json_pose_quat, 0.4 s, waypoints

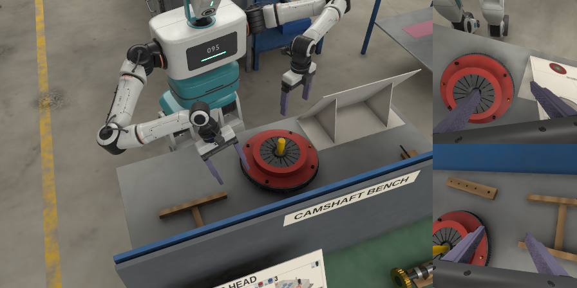R 495 -128 170, 36 22 -90, -11 -95 -28, 92. L 365 221 213, 0 0 -100, -22 98 -1, 113. Base. Camera 1160 -504 1203, -59 29 -75, 49 87 -5
{"right": {"position": [0.495, -0.128, 0.170], "rotation": [0.128, -0.973, 0.078, -0.177], "gripper": 0.092}, "left": {"position": [0.365, 0.221, 0.213], "rotation": [0.002, -0.109, 0.994, -0.002], "gripper": 0.113}, "base": [0.000, 0.000, 0.000]}

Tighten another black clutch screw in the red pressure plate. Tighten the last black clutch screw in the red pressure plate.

{"right": {"position": [0.481, -0.211, 0.204], "rotation": [0.133, -0.926, -0.150, -0.319], "gripper": 0.122}, "left": {"rotation": [0.002, -0.109, 0.994, -0.003], "gripper": 0.128}}
